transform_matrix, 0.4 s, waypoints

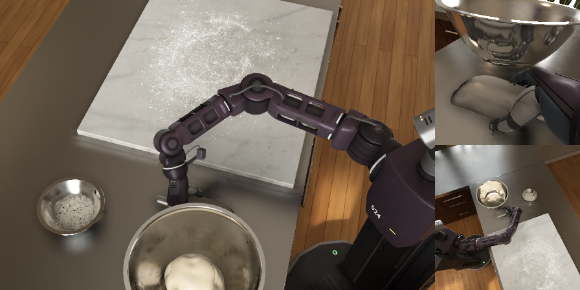R 493 -282 25, -43 34 -83, 73 67 -10, 59, tips 13 3 104, 17 77 105, 3 73 105, -11 70 102, -23 72 92. Camera 816 290 1229, -32 -49 -81, -86 50 4
matrix: -0.528 0.730 -0.433 0.493 0.655 0.675 0.340 -0.282 0.541 -0.104 -0.835 0.025; gripper: 0.059; thumb: 0.013 0.003 0.104; index: 0.017 0.077 0.105; middle: 0.003 0.073 0.105; ring: -0.011 0.070 0.102; little: -0.023 0.072 0.092

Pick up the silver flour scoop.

matrix: -0.527 0.731 -0.434 0.488 0.655 0.674 0.340 -0.286 0.541 -0.105 -0.834 0.036; gripper: 0.045; thumb: 0.016 0.046 0.096; index: 0.017 0.048 0.102; middle: 0.004 0.060 0.103; ring: -0.010 0.064 0.101
